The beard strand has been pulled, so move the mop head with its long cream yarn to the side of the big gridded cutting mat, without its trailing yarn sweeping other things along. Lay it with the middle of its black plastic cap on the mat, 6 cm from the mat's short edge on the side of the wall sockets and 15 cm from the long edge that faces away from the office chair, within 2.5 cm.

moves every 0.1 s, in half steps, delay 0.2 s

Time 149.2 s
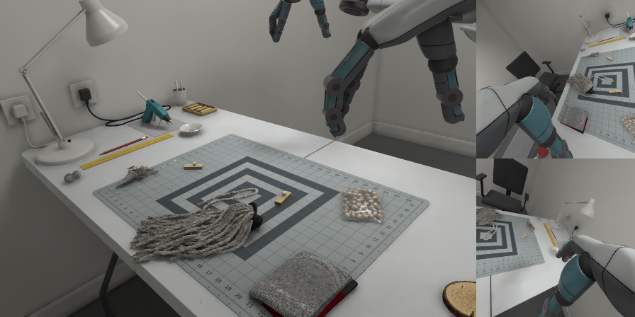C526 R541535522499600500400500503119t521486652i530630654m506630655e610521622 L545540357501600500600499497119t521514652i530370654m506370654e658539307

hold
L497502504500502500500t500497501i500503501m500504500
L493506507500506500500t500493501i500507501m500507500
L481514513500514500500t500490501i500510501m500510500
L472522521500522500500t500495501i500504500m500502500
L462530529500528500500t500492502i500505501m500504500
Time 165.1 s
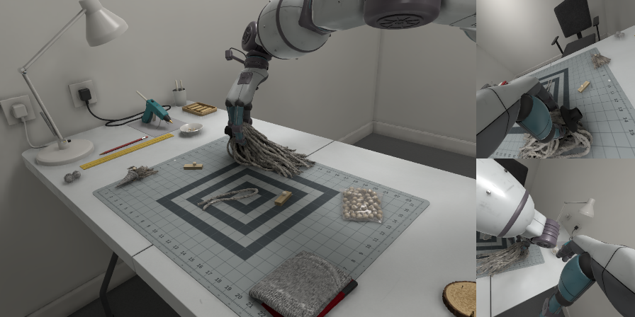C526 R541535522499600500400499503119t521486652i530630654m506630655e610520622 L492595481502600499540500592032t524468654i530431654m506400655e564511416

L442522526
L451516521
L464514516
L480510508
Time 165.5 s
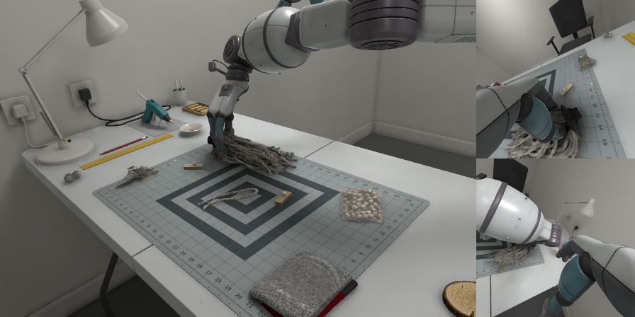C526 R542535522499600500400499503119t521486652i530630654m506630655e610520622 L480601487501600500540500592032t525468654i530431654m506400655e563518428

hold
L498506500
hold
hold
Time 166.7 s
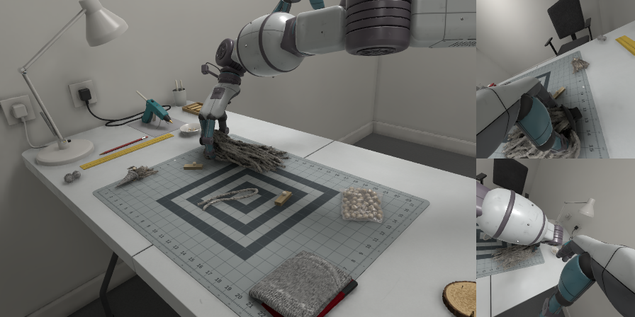C526 R541535522500600500400500503119t521486652i530630654m506630655e610520622 L476602488500600500540500592069t522495653i530429655m506383655e563520431

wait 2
L500492498
L499482496e501484496
L497462493i500499500e503468493
L495442493
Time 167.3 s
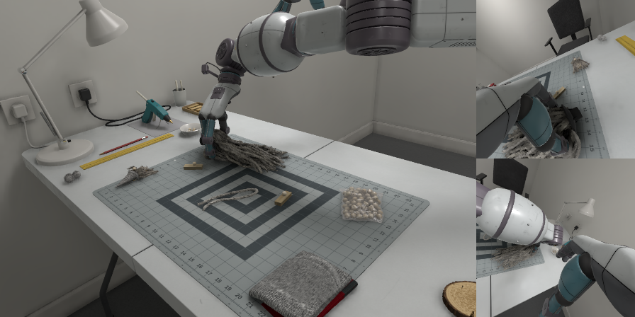C526 R541535522500600500400500503119t521486652i530630654m506630655e610520622 L476601488500600500540500592070t522496653i530428655m506382654e563519430

L497422493
L499418494
L498422498
L498434500e506464499
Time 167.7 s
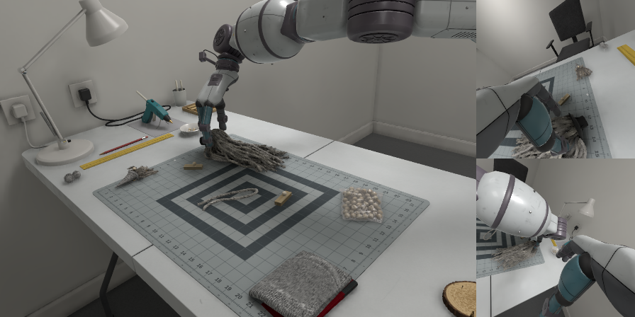C526 R541535522500600500400500503119t521486652i530630654m506630655e610520622 L476588486500600500540500592071t522496653i530427655m506382654e564511428

L500452500e506470499
L500470500e504482499
L500488500e502492502
hold
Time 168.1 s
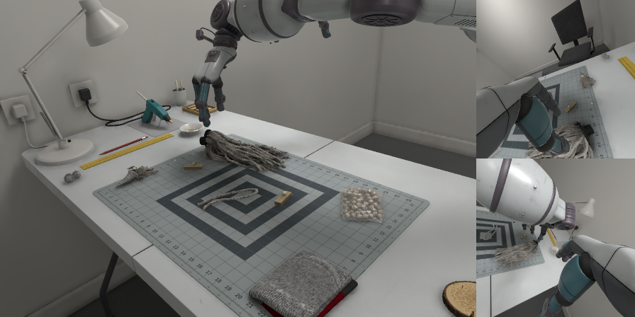C526 R541535522500600500400500503119t521486652i530630654m506630655e610520622 L476576486500600500540500592071t522496653i530427655m506382654e565505428

L500500502
hold
hold
hold
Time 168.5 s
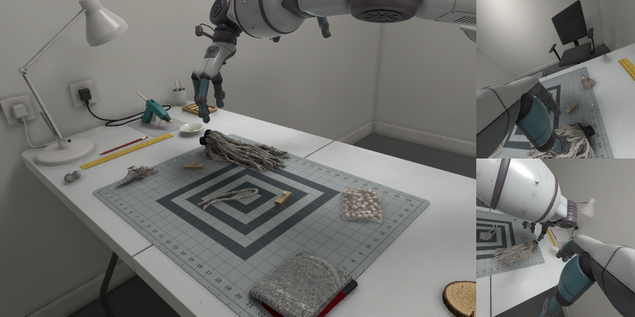C526 R541535522500600500400500503119t521486652i530630654m506630655e610520622 L475575486500600500540500592071t522496653i530427655m506382654e565504428

hold
hold
hold
hold
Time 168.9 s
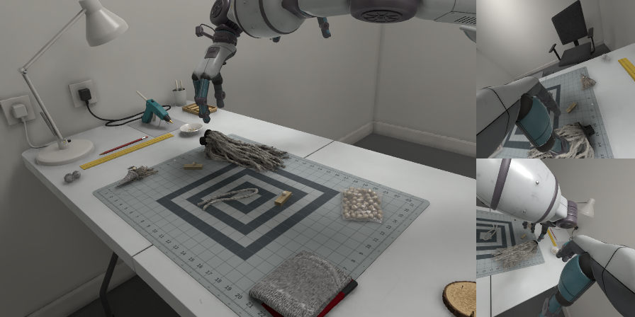C526 R541535522500600500400500503119t521486652i530630654m506630655e610520622 L475575486500600500540500592071t522496653i530427655m506382654e565504428

hold
hold
hold
hold
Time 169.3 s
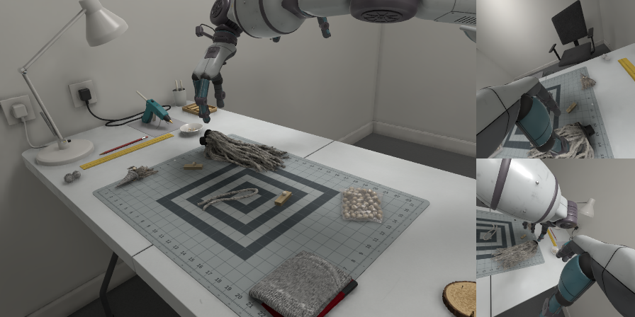C526 R541535522500600500400500503119t521486652i530630654m506630655e610520622 L475575486500600500540500592071t522496653i530427655m506382654e565504428

done
